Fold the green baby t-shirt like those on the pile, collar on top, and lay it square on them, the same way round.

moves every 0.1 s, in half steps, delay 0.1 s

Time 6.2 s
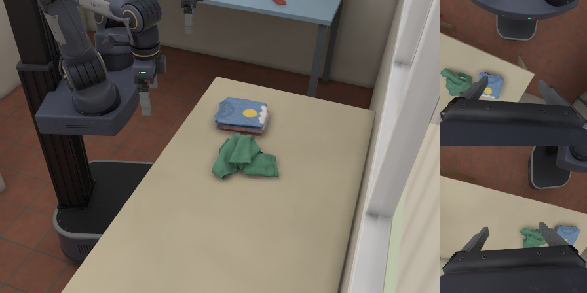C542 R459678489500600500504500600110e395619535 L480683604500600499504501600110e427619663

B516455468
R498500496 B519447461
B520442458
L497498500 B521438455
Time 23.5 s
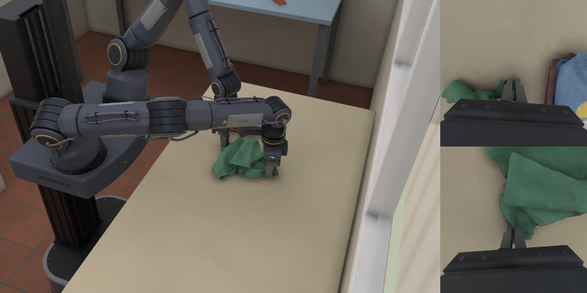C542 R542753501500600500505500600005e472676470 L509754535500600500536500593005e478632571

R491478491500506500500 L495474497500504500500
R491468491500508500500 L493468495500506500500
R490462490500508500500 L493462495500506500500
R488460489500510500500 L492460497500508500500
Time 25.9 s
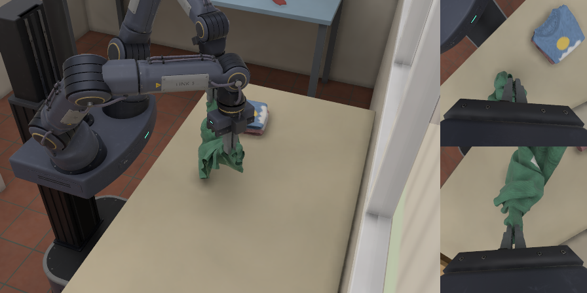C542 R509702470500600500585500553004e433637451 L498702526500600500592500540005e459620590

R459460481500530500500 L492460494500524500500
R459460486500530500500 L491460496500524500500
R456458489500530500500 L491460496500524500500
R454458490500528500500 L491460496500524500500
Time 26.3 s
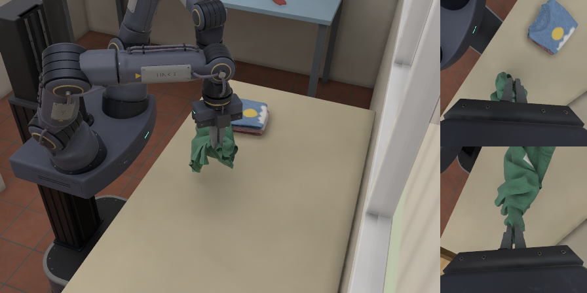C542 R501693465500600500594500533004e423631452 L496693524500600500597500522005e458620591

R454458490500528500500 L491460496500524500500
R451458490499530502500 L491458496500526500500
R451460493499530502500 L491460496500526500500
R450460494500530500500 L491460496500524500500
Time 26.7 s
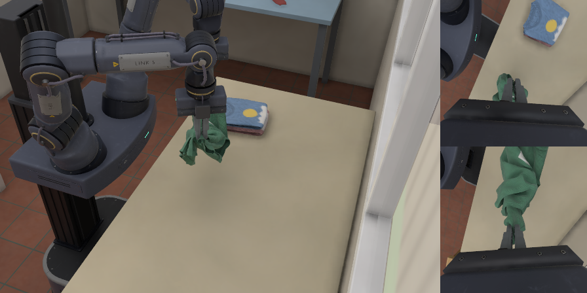C542 R491685463500600500599500512004e413626454 L494685523500600500600500504005e457620592

R452460496500530500500 L492462497500524500500
R452462496500528500500 L492462497500524500500
R453464497500526500500 L492464497500522500500
R456466496500524500500 L492468497500520500500
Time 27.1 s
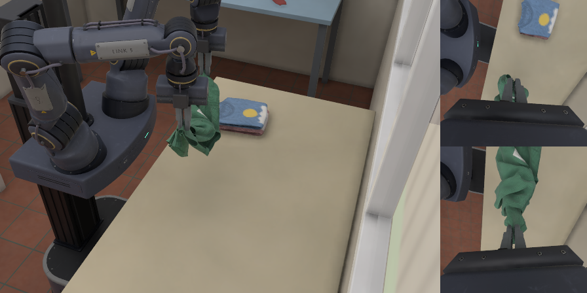C542 R481677462500600500600500490004e403623457 L493677522500600500599500486004e457620592

R462468498500522500500 L494470498500520500500
R464472499499520502500 L493472500500518500500
R468476500499518502500 L493476500500514500500
R471480499500516500500 L496480499500512500500
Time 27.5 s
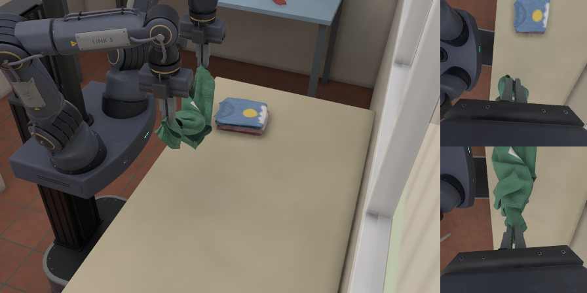C542 R473670461500600500597500474004e395621460 L492670521500600500596500472004e457620591

R477482498500514500500 L496484499500510500500
R481486499500510500500 L496486499500508500500
hold
L499498502500502500500
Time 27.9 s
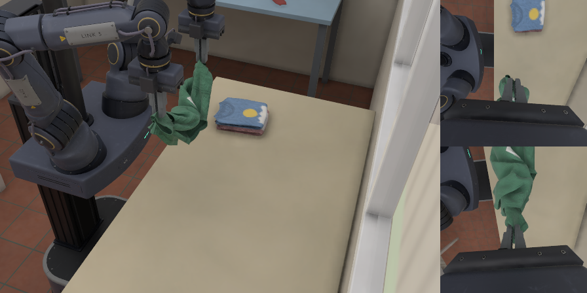C542 R468667460500600500594500465004e391620462 L491667521500600500594500465004e457620590

R499498502
hold
hold
hold
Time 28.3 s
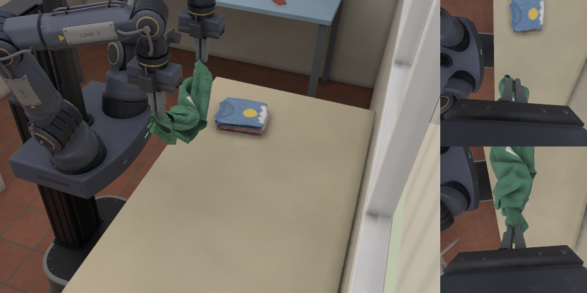C542 R468666460500600500593500464004e391620462 L491667521499600500593501464004e457620590

L498498503
R498500503
hold
R498498503 L498500503
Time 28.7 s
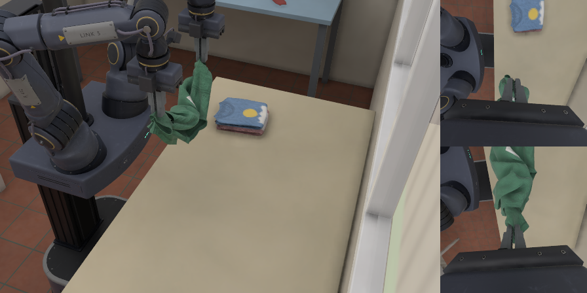C542 R468667460500600500593500464004e391620462 L491667521499600500593501464004e457620591

hold
hold
L499498502
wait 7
R498494499 L498502503
R497490498 L499504504
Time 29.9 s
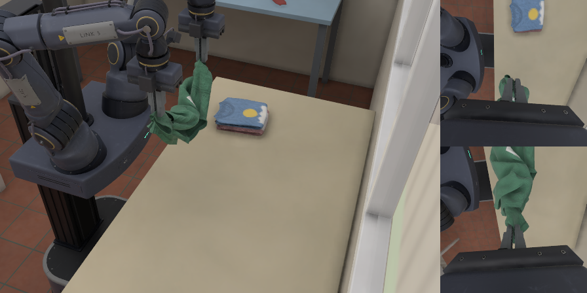C542 R468666460500600500593500464004e391620462 L491667521499600500593501464004e457620591

R495486494 L501506506
R494482491 L500508507
R494478491 L500512507
R494476491 L500512507
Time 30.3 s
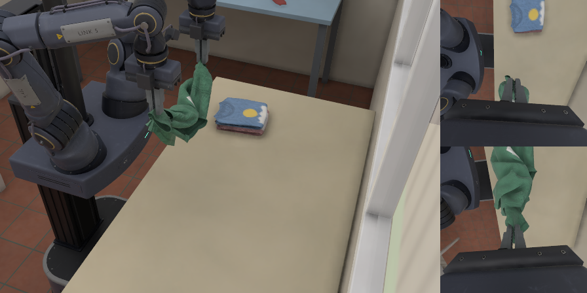C542 R467663459500600500593500464004e391620462 L491668522499600500593501464004e457620591

R492476490 L501512508
R494476488 L500512507
R494478488 L500512507
R494478488 L500512507
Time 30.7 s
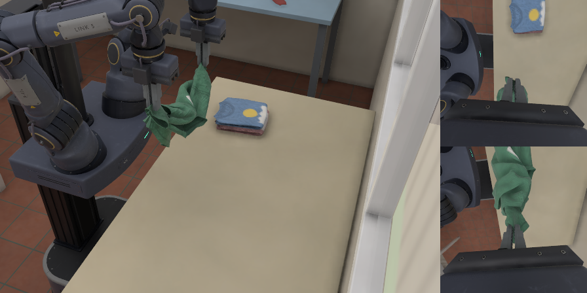C542 R466659456500600500593500464004e391620462 L492671523499600500593500464004e457620593

R494480491 L501510508
R495482494 L500508507
R496488495 L499506504
R495490497 L499504504
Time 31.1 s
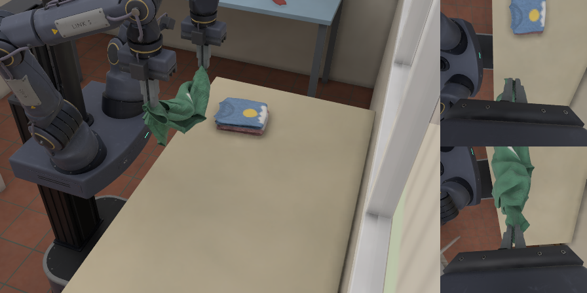C542 R466655454500600500593500464004e391620462 L492674525499600500593501464004e456620594

R497494498
hold
hold
hold
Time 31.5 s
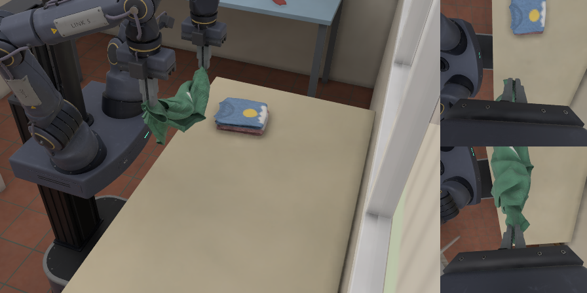C542 R465654453500600500593500464004e392620461 L493674525499600500593501464004e456620594

hold
R486498517 L480526501
R473498532 L461552500
R464498538 L450566502
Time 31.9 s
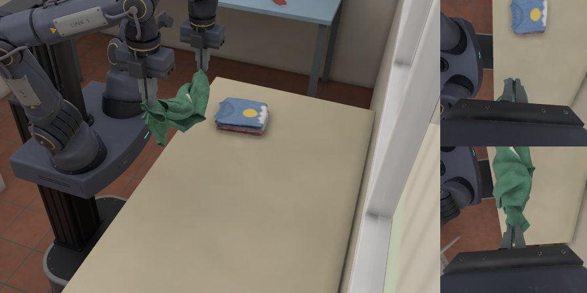C542 R464654455500600500593500464004e391620462 L490678525499600500593501464004e456619594

R482512529 L469572495
R560582491 L552620468
R642656451e616526439 L639670441
R634644448 L636646449
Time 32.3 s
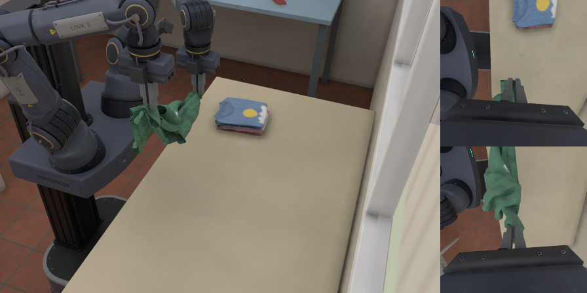C542 R469665457500600499593500464004e389620462 L493699520500600500593500464004e459620592

R560564476 L563564480
R448444522 L451444522
R358350557 L362350555
R347338561 L350338561
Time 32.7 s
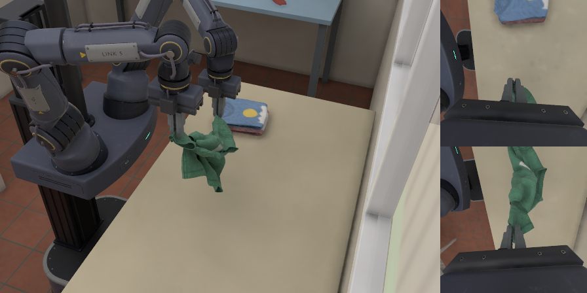C542 R474671455499600500593501464004e400623457 L499704518499600500593501464004e468625583

R414410535 L415410538
R520516492 L519516494
R618618453 L615616454
R658668438 L657666439
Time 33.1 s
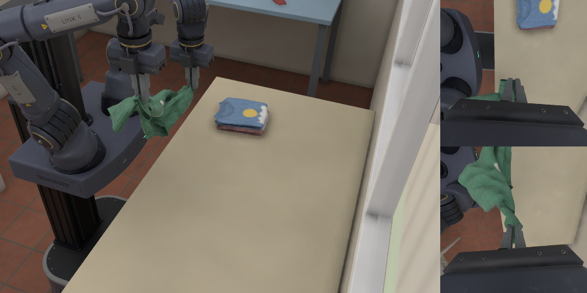C542 R463659459501600499593499464004e386620464 L488693522500600500593500464004e455620595

R607616458 L608616461
R518520495 L519522494
R410404537 L412404536
R345336560 L348334560
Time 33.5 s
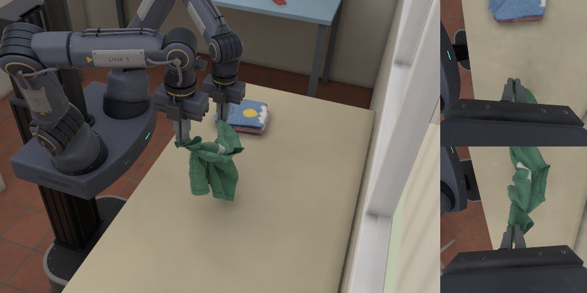C542 R479676453499600500593501464004e403624456 L504710516499600501593502465004e471627581

R432428528 L433428529
R586590468 L585592469
R609608456 L605606459
R470462511 L468460511
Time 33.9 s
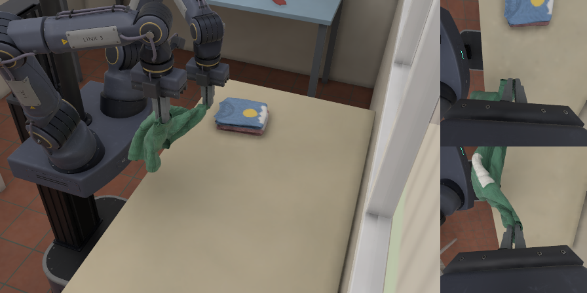C542 R476673454499600500593501464004e395621460 L500707518499600501593501465004e464623587

R370358553 L370360550
R425420533 L429422531
R535522488 L537522489
R568550472 L566548475
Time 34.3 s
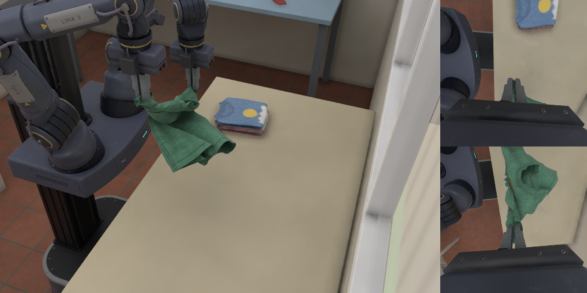C542 R462658460501600499593498464004e387620464 L487692523501600499593499464004e456620594

R527518490 L526518491
R493496503
hold
hold
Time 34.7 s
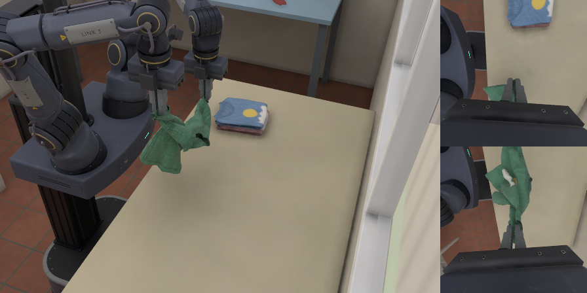C542 R469663457500600500593500464004e393621461 L493697521499600500593501464004e461621590

hold
hold
hold
hold
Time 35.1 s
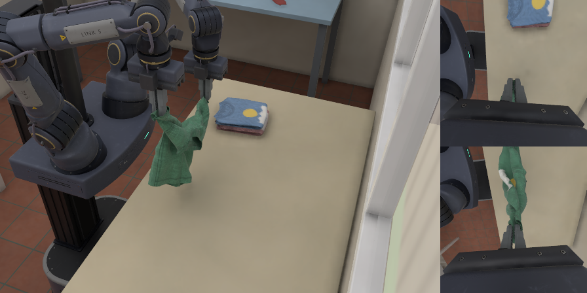C542 R469663457500600500593500464004e393621461 L494697520499600500593501464004e461621590

hold
hold
hold
hold
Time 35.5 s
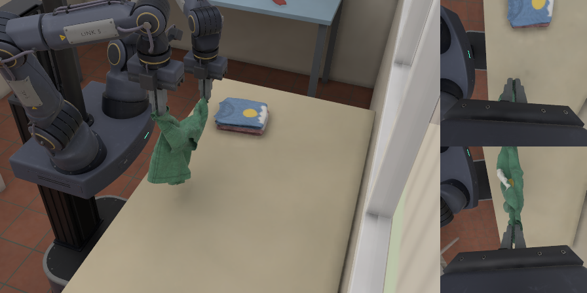C542 R469663457500600500593500464004e393621461 L494697520499600500593501464004e461621590

hold
hold
hold
hold
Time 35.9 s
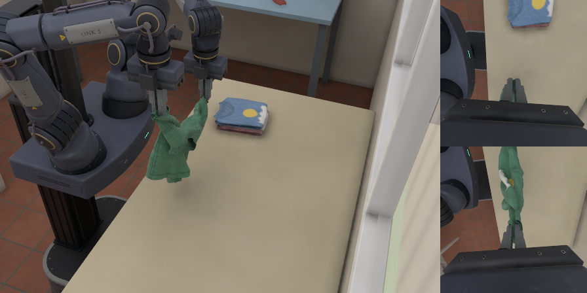C542 R469663457500600500593500464004e393621461 L494697520499600500593501464004e461621590

hold
hold
hold
hold
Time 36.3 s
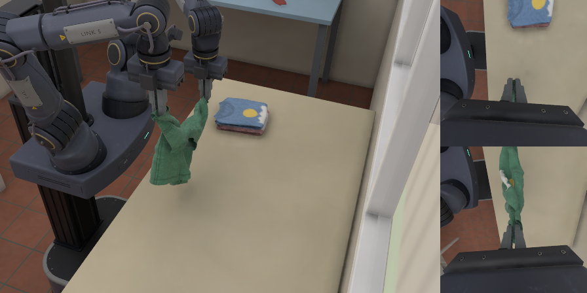C542 R469663457500600500593500464004e393621461 L494697520499600500593501464004e461621590

hold
hold
hold
hold
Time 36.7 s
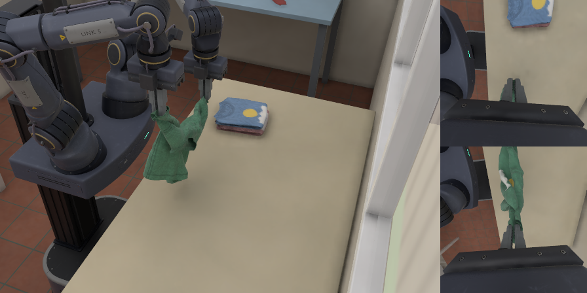C542 R469663457500600500593500464004e393621461 L494697520499600500593501464004e461621590

hold
hold
hold
hold
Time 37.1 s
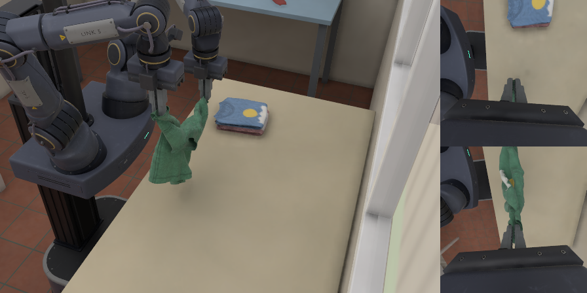C542 R469663457500600500593500464004e393621461 L494697520499600500593501464004e461621590

hold
hold
hold
hold
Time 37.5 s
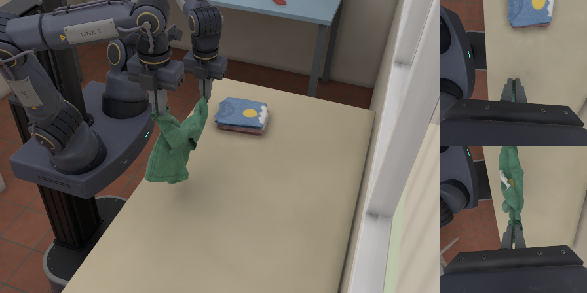C542 R469663457500600500593500464004e393621461 L494697520499600500593501464004e461621590

hold
hold
hold
hold
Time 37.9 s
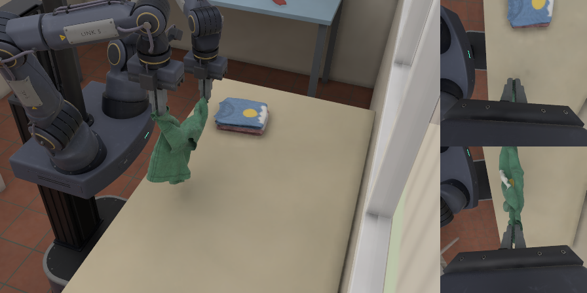C542 R469663457500600500593500464004e393621461 L494697520499600500593501464004e461621590

hold
hold
hold
hold
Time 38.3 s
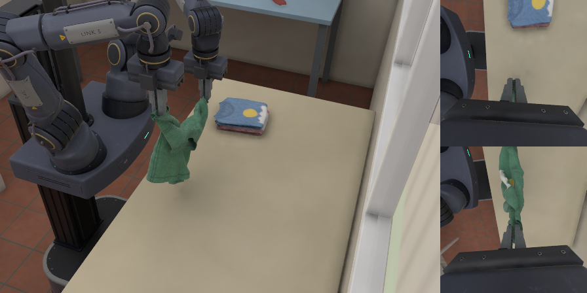C542 R469663457500600500593500464004e393621461 L494697520499600500593501464004e461621590

hold
hold
hold
R506502502501498498500 L498488506498498499500
R512506501500494497500 L498476513498494499500
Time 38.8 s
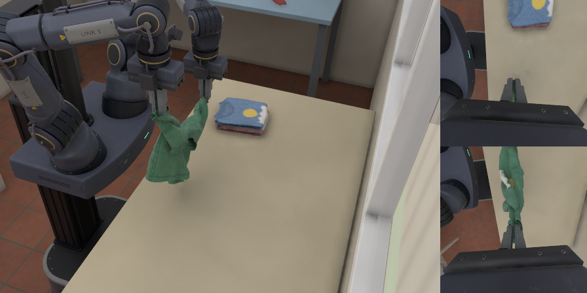C542 R469663457500600500593500464004e393621461 L494697520499600500593501464004e461621590

R516512501500492497500 L496464519500490500500
R520514502500490497500 L497456522500490500500
R523516502501488496500 L498452523500488500500
R526518501499486494500 L498450528500486500500
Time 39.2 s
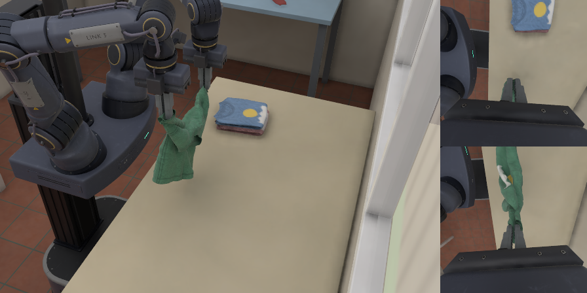C542 R473666457502600500596498470004e395621460 L493689524500600499596500471004e458620593

R526518501499484494500 L495448528500486500500
R530516502497484493500e518508485 L495448528500484500500
R532514503497484493500 L494454525500484500500
R533512501497482493500 L493458524502482501500
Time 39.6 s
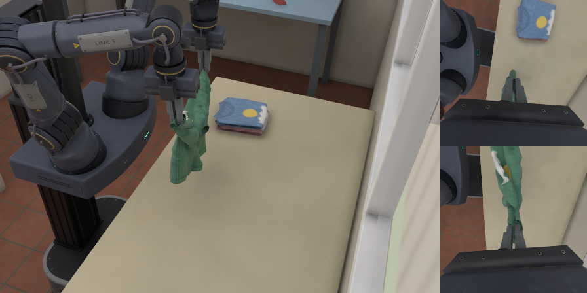C542 R480669457506600499598494482004e398622458 L493678530500600499598500482004e454619597

R534508504500482493500 L491466520503482500500
R535504505499482492500 L490474518501480498500
R539502508499480492500 L488482514500478500500
R544498511497478490500 L484486513500476500500
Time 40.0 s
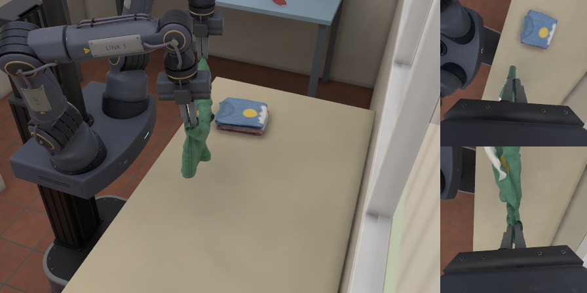C542 R488671457511599500599489495004e403624456 L491672533500600500600500496004e451619600

R551494518495474489500 L482488512500474500500
R558492526495470487500 L478490514500472500500
R564492530496468485500 L475492514500468500500
R567490533496468485500 L474492513500466500500
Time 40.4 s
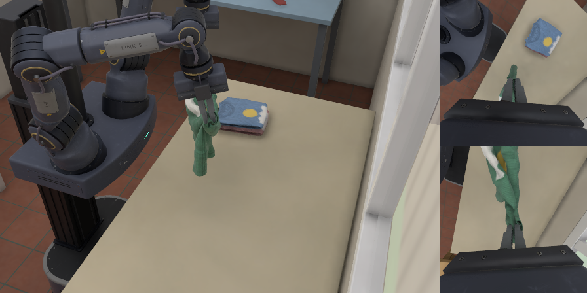C542 R499671461519598500597481515004e410625455 L487670536500600500599500515004e449619603

R568490538493468485500 L475492512500464500500
R567490540493468485500 L478494511500464500500
R567490544491468484500 L478494511500464500500
R562492544491470484500 L479494512500466500500
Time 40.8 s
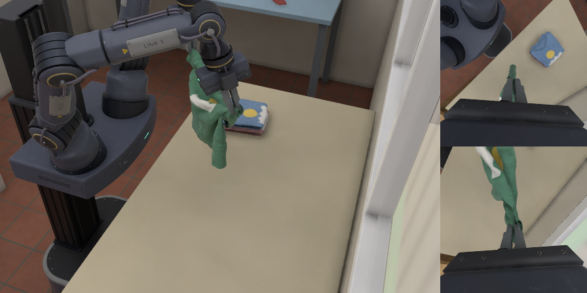C542 R514669469529596502588473538004e420628455 L483669538500600500592500540004e445619606

R556494546491470484500 L480496511500468500500
R549496544492472487500 L483498507500470500500
R546496547492474487500 L487500505500470500500
R543500550491476489500e539514510 L489500502500472500500
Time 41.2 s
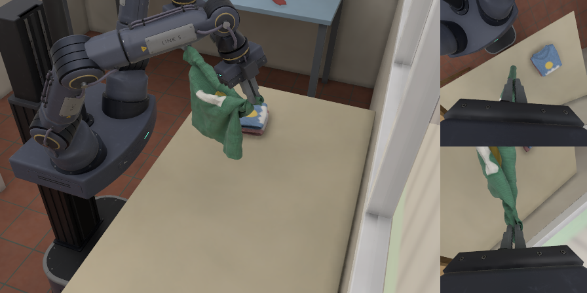C542 R526668478537593503575468557004e429631457 L479668540500600500580500560004e443619608

R541502556491474489500 L489502502499472502500
R542504559491474489500 L490504500500470500500
R541504560489474488500 L490506500500470500500
R541506560489476488500 L490506500500472500500
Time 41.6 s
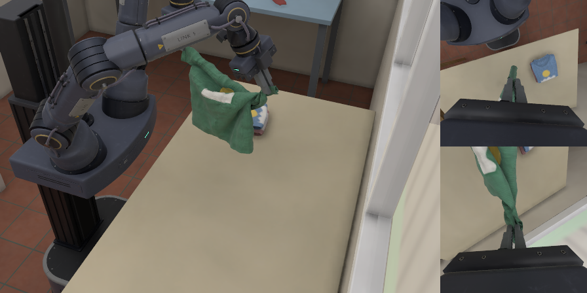C542 R535669490544590504560467572004e437634461 L478669540500600500565500576004e442619609

R539508559490478490500 L490508500500472500500
R536506557490480490500 L493508500498474499500
R530506551491482491500 L493506500498478499500
R525504544493484493500 L493504500500480500500
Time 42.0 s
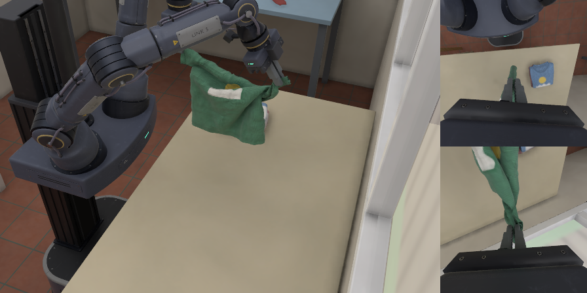C542 R543670502550587505546469583004e444636467 L476671540500600500549500587004e442619610

R520504534495488494500 L494504498500484500500
R514502525496492495500 L496504499500488500500
R506500512498496496500
L496500499
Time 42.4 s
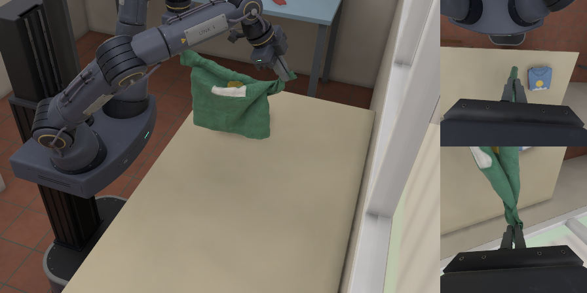C542 R548672509552585506538471588004e448638471 L476672540500600500539500592004e442619610

hold
hold
R497500500
hold
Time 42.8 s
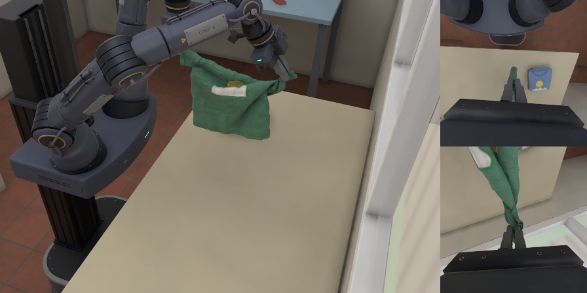C542 R548671509553585506537471588004e448638472 L475672540500600500539500592004e442619610

hold
L498498499
hold
hold
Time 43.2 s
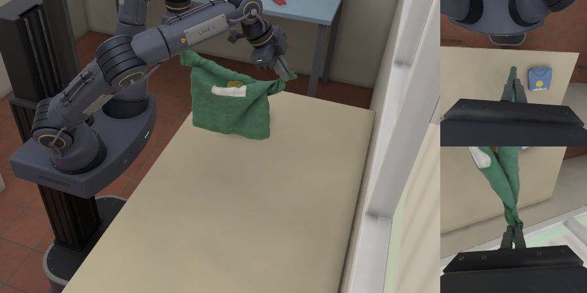C542 R548672509553585506537471588004e448638471 L475672540500600500539500592004e442619610

hold
R496500499499498502500 L496502499
R496510495498498503500 L495512494500498500500
R494524491496498502500 L492524487
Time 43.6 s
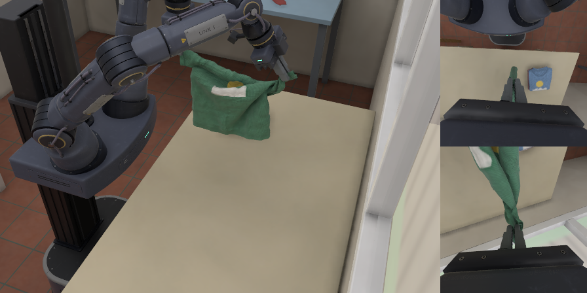C542 R548672509552585506537471588004e448638471 L475672539500600500539500592004e442619610

R493536485495498504500e503510485 L491536481500498500500
R493542483494496505500 L489544478500498500500
R492550480493496507500 L487550474500496500500
R491554479491496509500 L485552472
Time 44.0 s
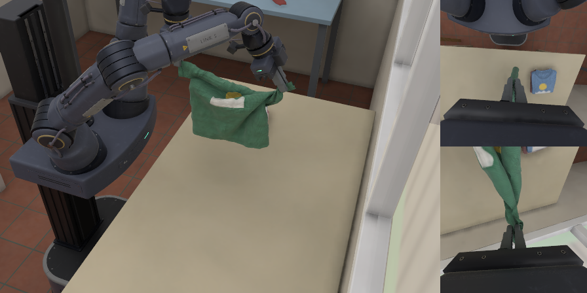C542 R547680506549587503536476590004e449640469 L474680535500600500537500593004e443619608

R487554476494496508500 L485554470
R487554474494498508500 L484554467
R487552469494498508500 L484552464
R486550468494498508500 L482550463
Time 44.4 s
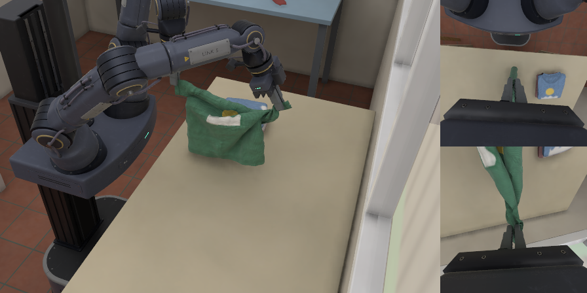C542 R545692501544590500535483592004e449641466 L471692529500600500536500593004e447618602

R483550461496500509500 L480550459
R481552455495500511500 L479552453
R480552449495498511500e501516471 L478552448
R476554447495498511500e500518468 L476554447
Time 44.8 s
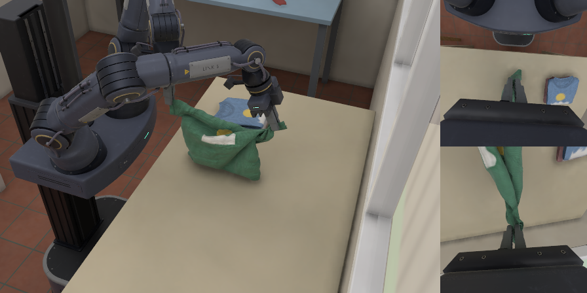C542 R542703492537593497536489593004e449643462 L467703520500600500536500593004e452618593

R474554443495500511500 L476556444
R475552441495500511500 L476554444
R475552438496500512500 L475554441
R475550441496500512500 L475550441498498499500
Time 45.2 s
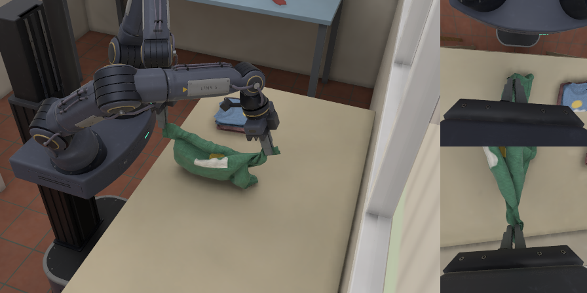C542 R537715479530595494536495593004e448646456 L463715507500600500536500593004e457620579

R474550443496500512500 L476550444
R476548444498500510500 L476546447
R478544448499500509500 L478544451
R478540451500500507500 L480540452
